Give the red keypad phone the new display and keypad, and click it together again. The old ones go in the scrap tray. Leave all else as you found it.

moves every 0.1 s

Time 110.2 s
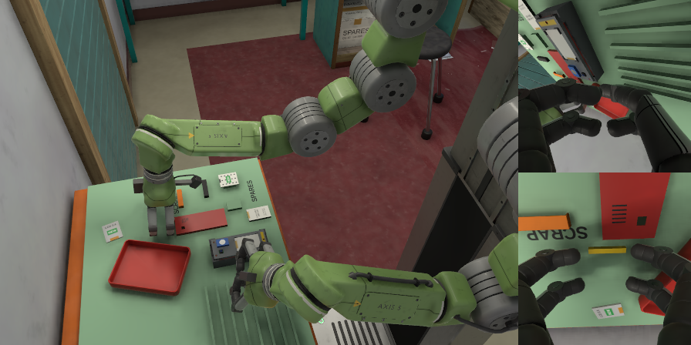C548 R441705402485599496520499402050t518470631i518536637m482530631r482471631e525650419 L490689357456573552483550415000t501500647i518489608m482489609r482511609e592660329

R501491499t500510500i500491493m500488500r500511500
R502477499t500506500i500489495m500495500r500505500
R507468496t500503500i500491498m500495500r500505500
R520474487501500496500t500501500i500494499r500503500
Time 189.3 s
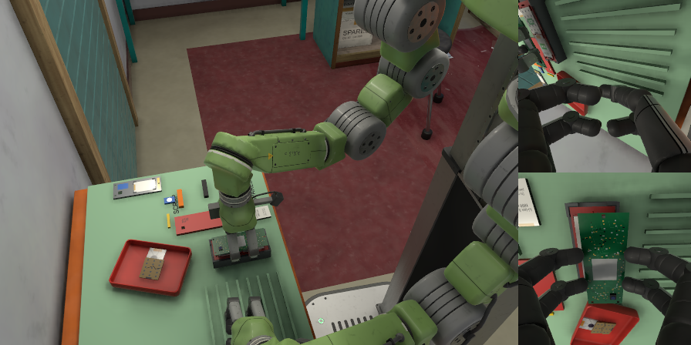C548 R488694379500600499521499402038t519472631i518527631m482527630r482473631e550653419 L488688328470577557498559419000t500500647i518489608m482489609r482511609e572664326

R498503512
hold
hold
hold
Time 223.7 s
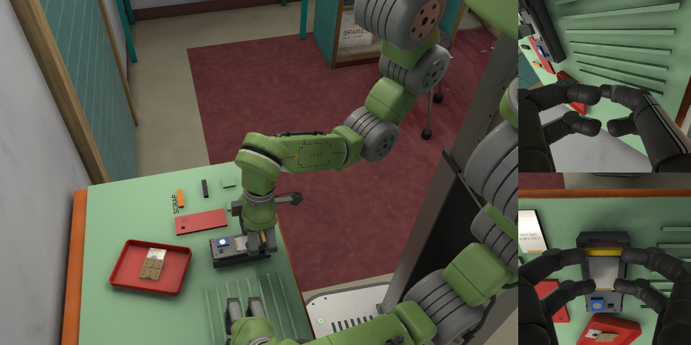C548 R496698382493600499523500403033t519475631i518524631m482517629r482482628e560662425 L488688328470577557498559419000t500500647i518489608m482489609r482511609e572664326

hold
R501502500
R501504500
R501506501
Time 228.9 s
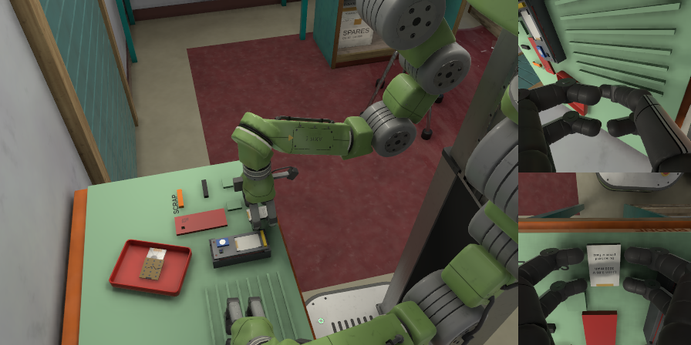C548 R498707407500600500523500403038t519473631i518527631m482528630r482472630e570661429 L488688328470577557498559419000t500500647i518489608m482489609r482511609e572664326

hold
Rt500502500i500497500m500498500r500502500
Rt500507500i500495500m500495500r500505500
Rt500506500i500495500
Rt500503500i500495500m500495500r500505500
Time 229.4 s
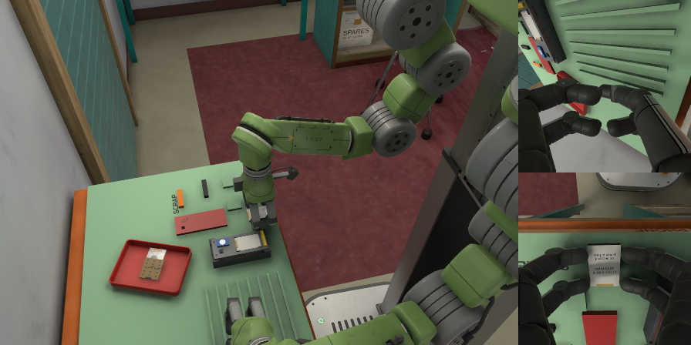C548 R498707407500600500523500403031t519477631i518524631m482525630r482475630e570661429 L488688328470577557498559419000t500500647i518489608m482489609r482511609e572665326

Rt500501500i500495500m500495500r500505500
Rt500496500i500500499m500495500r500505500
Rt500499499i500498499m500499499r500502499
Rt500501498i500495497m500495497r500505497
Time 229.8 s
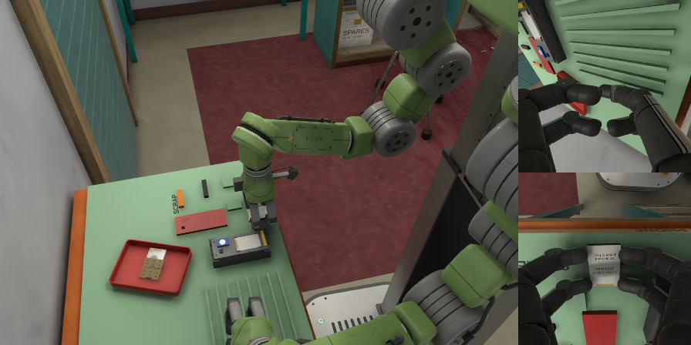C548 R498707407500600500523500403029t519476631i518522630m482522631r482478631e570661429 L488688328470577557498559419000t500500647i518489608m482489609r482511609e572664326

hold
Ri500495498m500496498
hold
hold
R501494500
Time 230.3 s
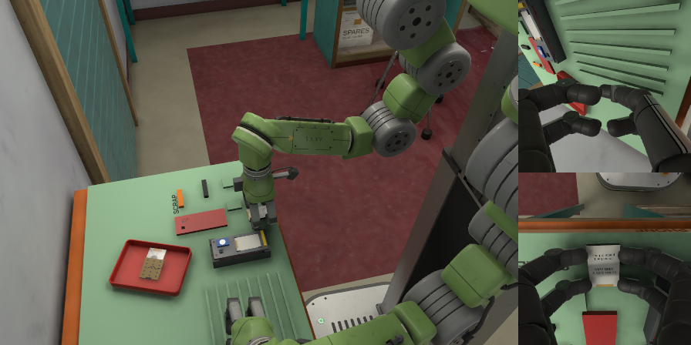C548 R498707407500600500523500403028t519477630i518521630m482521630r482478631e570661429 L488688328470577557498559419000t500500647i518489608m482489609r482511609e572665326

R501486500
R500474499
R499466495
R496471481500501500500
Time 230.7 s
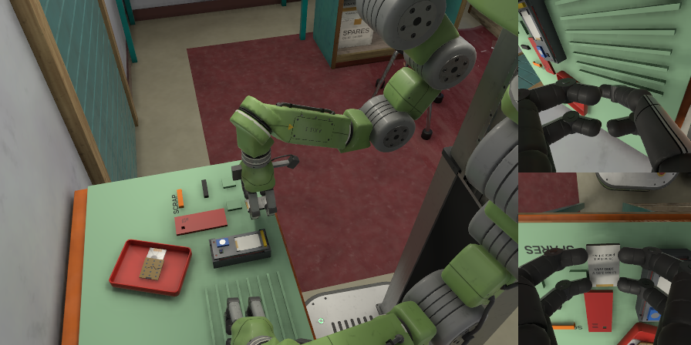C548 R497695405500600500523500403028t519477630i518521630m482521630r482478631e568656428 L488688328470577557498559419000t500500647i518489608m482489609r482511609e572664326

R493481466
R490491457500501500500
R490497456
R492501464
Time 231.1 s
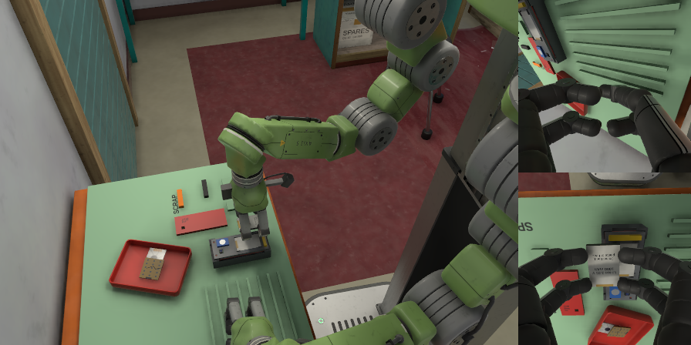C548 R493692387500600501522501402028t519477630i518521630m482521630r482478631e557655424 L488688328470577557498559419000t500500647i518489608m482489609r482511609e572665326

R495503475499501500500
R499502487
hold
R501500501
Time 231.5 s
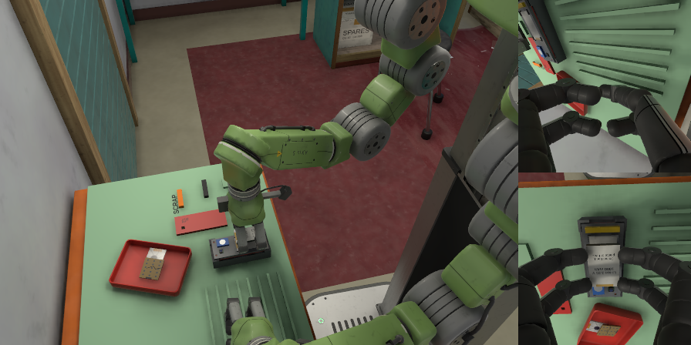C548 R492692381500600500521500402028t519477630i518521630m482521630r482478631e553656421 L488688328470577557498559419000t500500647i518489608m482489609r482511609e572664326

hold
R500501501
R500506500497500501500
R500511499494500502500e507509505
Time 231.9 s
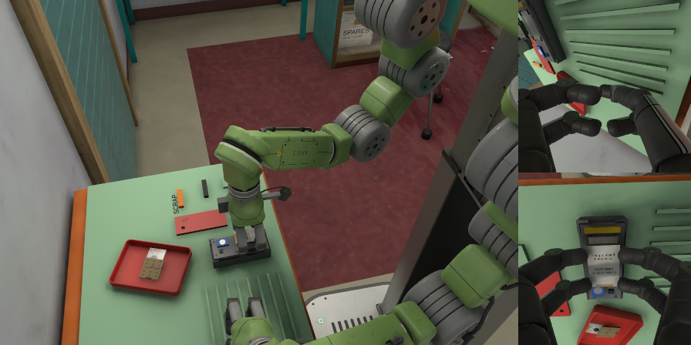C548 R492694381500600498521498402028t519477630i518521630m482521630r482478631e553657421 L488688327470577557498559419000t500500647i518489608m482489609r482511609e572664326

R500511500e506506505
R501509501e503504502
R501505500499500500500e501503501
R501503500e501503500 Le500499500
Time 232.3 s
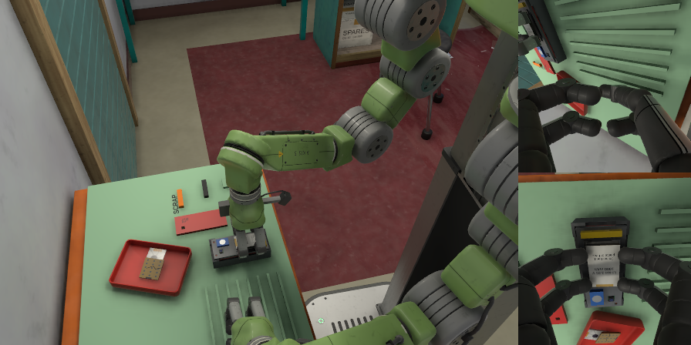C548 R492698381499600494521494402028t519477630i518521630m482521630r482478630e555659423 L488688328470577557498559419000t500500647i518489608m482489609r482511609e572665325

R501501501
R502500502r500505498
R502501502
R502501502501500500500
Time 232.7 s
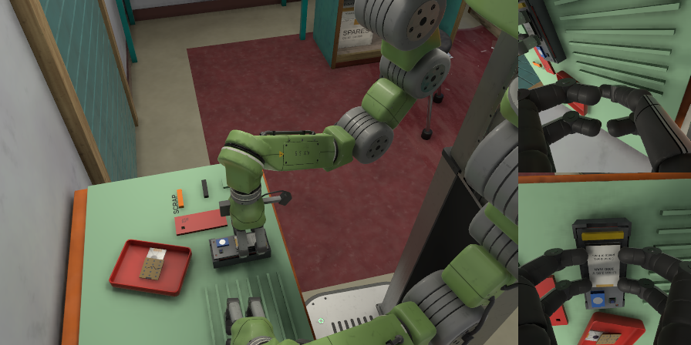C548 R492698382499600494521495402028t519477630i518521630m482521630r482478630e556660423 L488688328470577557498559419000t500500647i518489608m482489609r482511609e572665325

R502501501503500499500
R501501500506500498500
hold
R501500500i500496499m500497499r500504499
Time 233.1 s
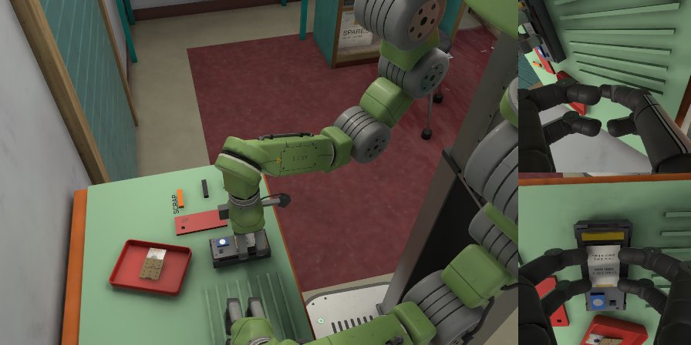C548 R492699382501600500521500402028t519477630i518521630m482521630r482478630e554658422 L488688327470577557498559419000t500500647i518489608m482489609r482511609e572665325

R501500500500500500500t500501500i500499500m500499500r500501500
Rt500499500i500501500m500501500r500499500
Ri500502500m500502500
Rt500497500i500503500m500503500r500497500
Rt500497500i500503500m500503500r500497500
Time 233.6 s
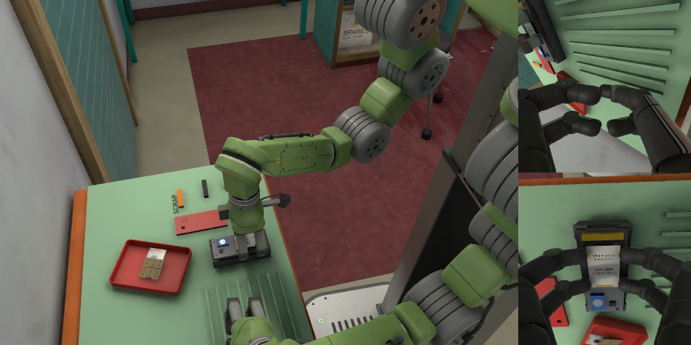C548 R492699382501600500521500402031t519476630i518523630m482523630r482477630e554658422 L488688328470577557498559419000t500500647i518489608m482489609r482511609e572665326

Rt500497500i500504500m500504500r500496500
Ri500504500
hold
hold
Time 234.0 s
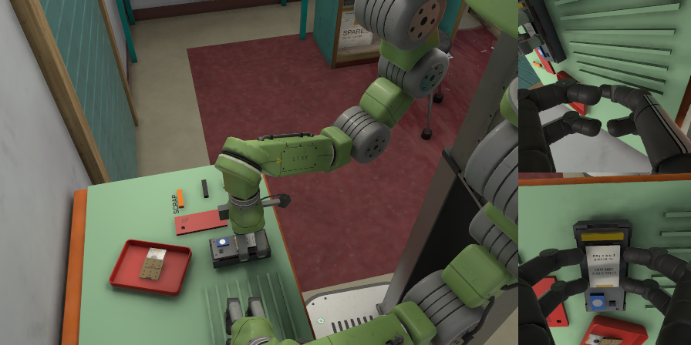C548 R492699382501600500521500402038t519473630i518527630m482527630r482473630e554658422 L488688328470577557498559419000t500500647i518489608m482489609r482511609e572665326

hold
hold
R501494501t500495500i500505500m500505500r500495500
R499489502t500494502i500506502m500506502r500494502
R487491510e493491498
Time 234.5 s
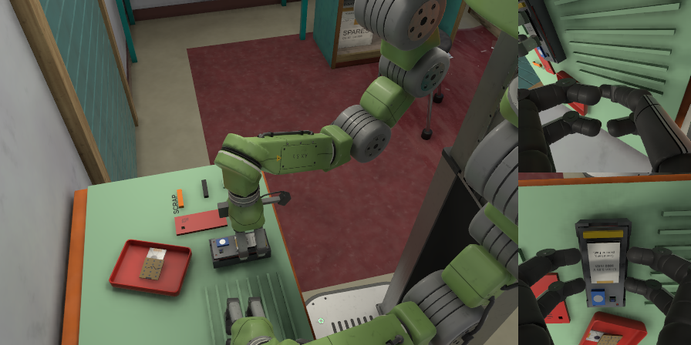C548 R492697382500600500521500402046t519469630i518531631m482530631r482469631e554657421 L488688328470577557498559419000t500500647i518489608m482489609r482511609e572665326

R474495519i500502501e487491496
R465498525e481494496
R460500528e477496496
R458500529500499501500
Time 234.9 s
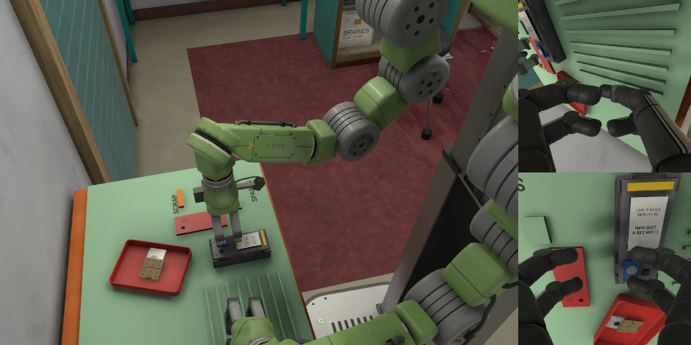C548 R480696390501600500521500402050t519467632i518533632m482532632r482467632e545654420 L488688328470577557498559419000t500500647i518489608m482489609r482511609e572664326

R461501528
R472509521
R485515512
R495511505
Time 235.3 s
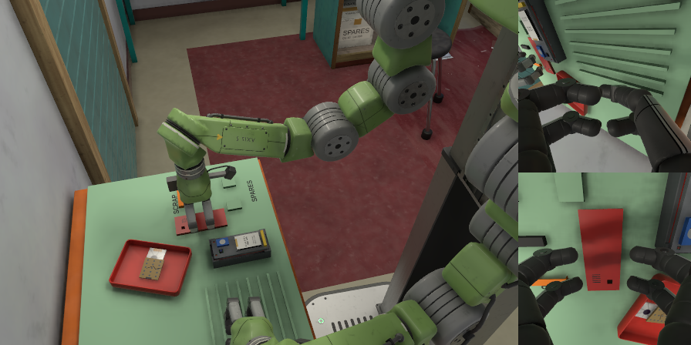C548 R464700401501600500522499402050t519467632i518533632m482532632r482467632e537654420 L488688328470577557498559419000t500500647i518489608m482489609r482511609e572664326

hold
hold
R501500500
R501501500
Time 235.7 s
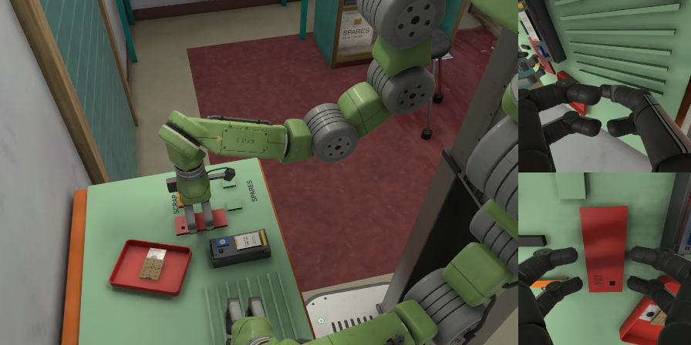C548 R464701401500600500522500402050t519467632i518533632m482532632r482467632e537655420 L488688328470577557498559419000t500500647i518489608m482489609r482511609e572664326

R501507500
R501514500
R501514500501500501500
R501509500
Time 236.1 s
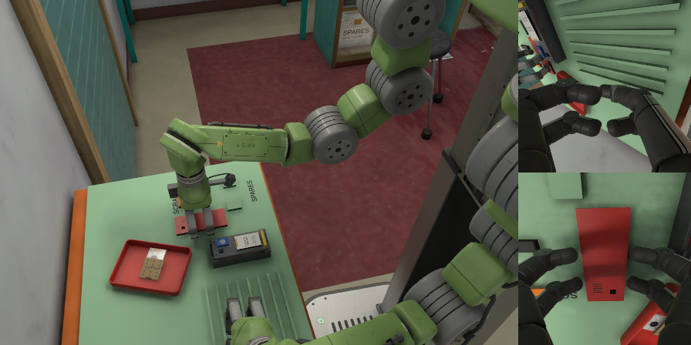C548 R464705401500600500522500402050t519467632i518533632m482532632r482467632e537657420 L488688328470577557498559419000t500500647i518489608m482489609r482511609e572664326

R501504500
hold
hold
Rt500504499i500497499m500498499r500503499
Rt500506499i500495499m500496499r500505499
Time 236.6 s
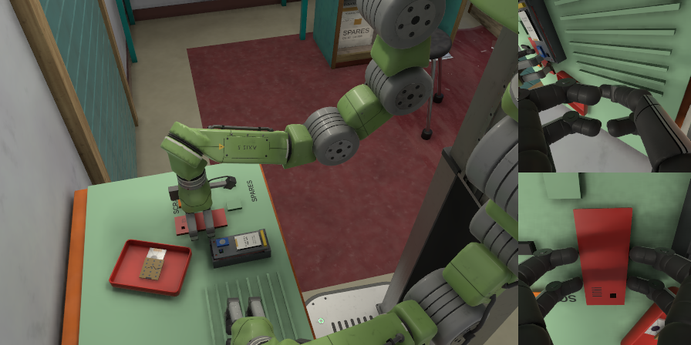C548 R464706401500600501522501402049t519467632i518532632m482532632r482467632e538657420 L488688328470577557498559419000t500500647i518489608m482489609r482511609e572664326

Rm500496499
Rt500498500i500499499m500497499r500503499
Rt500498501i500497499m500497499r500500499
Rt500501500i500494498m500494498r500503499
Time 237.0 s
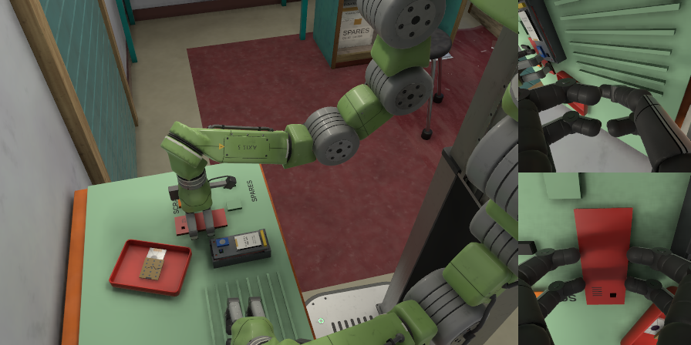C548 R464706401500600501522501402044t519469632i518529631m482529631r482470631e538657420 L488688328470577557498559419000t500500647i518489608m482489609r482511609e572664326

hold
Rt500503498i500494498m500494498r500504498
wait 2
R501493501
R502483500m500495499
